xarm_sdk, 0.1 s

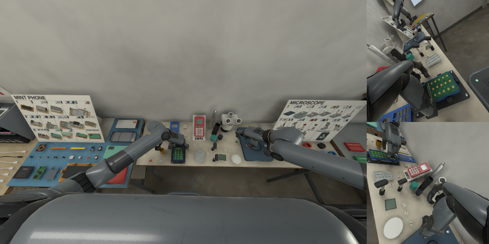R 417 -326 139, -1 1 -100, 83 56 0, 24, tips 17 19 107, 26 74 109, 6 44 75, -13 40 67. L 412 36 47, -9 0 -100, -13 99 1, 35, tips 17 -11 113, 27 -82 115, 6 -44 72, -13 -40 64. Base. Camera 121 1 757, 56 1 -83, 2 -100 0
right.set_servo_cartesian([416.9, -326.2, 139.1, -180.0, -0.9, 124.3])
right.set_gripper_position(211)
right.move_thumb(17.0, 18.5, 107.3)
right.move_index(26.4, 73.9, 109.4)
right.move_middle(5.6, 43.8, 75.0)
right.move_ring(-13.1, 40.1, 66.6)
left.set_servo_cartesian([411.8, 36.4, 46.8, 179.2, -4.9, -172.7])
left.set_gripper_position(311)
left.move_thumb(17.0, -11.0, 112.7)
left.move_index(27.0, -81.8, 114.5)
left.move_middle(5.6, -43.5, 71.8)
left.move_ring(-13.1, -40.0, 64.3)
base.move(0.0, 0.0, 0.0)

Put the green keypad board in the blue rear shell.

right.set_servo_cartesian([417.0, -326.2, 139.1, -180.0, -0.9, 124.4])
right.set_gripper_position(212)
right.move_thumb(16.9, 18.5, 107.2)
right.move_index(26.0, 73.3, 109.4)
right.move_middle(5.6, 43.9, 75.1)
right.move_ring(-13.3, 40.1, 66.7)
left.set_servo_cartesian([411.4, 36.2, 49.3, 179.2, -5.0, -172.7])
left.set_gripper_position(313)
left.move_thumb(17.1, -11.5, 112.8)
left.move_index(26.9, -81.7, 114.6)
left.move_middle(5.6, -43.5, 74.5)
left.move_ring(-13.2, -40.2, 66.5)
base.move(0.1, 0.0, 0.0)
